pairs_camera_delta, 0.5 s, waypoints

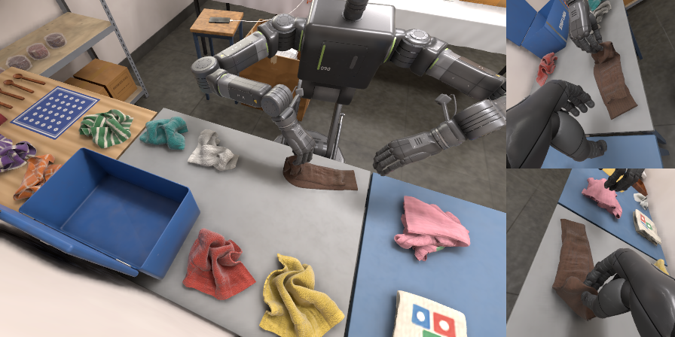R 157 -44 808, -1 54 84, 79 52 -33, 3, tips 15 39 123, 21 56 124, 4 57 125, -13 52 122, -28 54 109. L 410 -15 708, 0 55 84, 100 -1 0, 55, tips 14 -12 125, 21 -82 125, 4 -82 126, -13 -82 122, -28 -85 109. Base. Camera 1514, 0 -54 -84

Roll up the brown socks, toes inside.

R: position x=-8 y=-9 z=-6 rotation rx=+6.4 ry=-4.7 rz=+6.3 grip=-3 thumb thumb_x=+1 thumb_y=+4 thumb_z=-1 index index_x=+0 index_y=-3 index_z=-1 middle middle_x=+0 middle_y=-2 middle_z=-1 ring ring_x=+0 ring_y=+0 ring_z=+0 little little_x=+0 little_y=+0 little_z=+0 | L: position x=+0 y=+0 z=+0 grip=+1 thumb thumb_x=+0 thumb_y=+0 thumb_z=+0 index index_x=+0 index_y=+0 index_z=+0 middle middle_x=+0 middle_y=+0 middle_z=+0 ring ring_x=+0 ring_y=-1 ring_z=+0 little little_x=+0 little_y=+0 little_z=+0 | base forward=+0 left=+0 turn_left=+0.0
